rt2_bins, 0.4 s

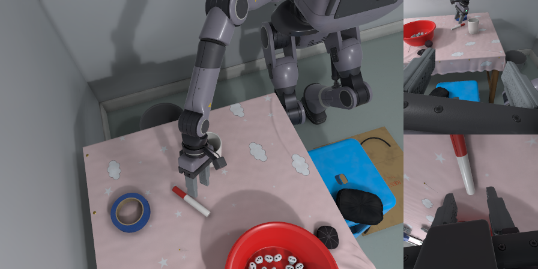R 490 -669 79, 42 -13 -90, -54 76 -36, 44. L 406 110 331, -2 -97 -23, -97 8 -24, 94. Camera 805 -706 899, -50 10 -86, 29 95 -6

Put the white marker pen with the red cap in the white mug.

0 128 128 128 128 128 128 135 128 128 98 128 128 128 0
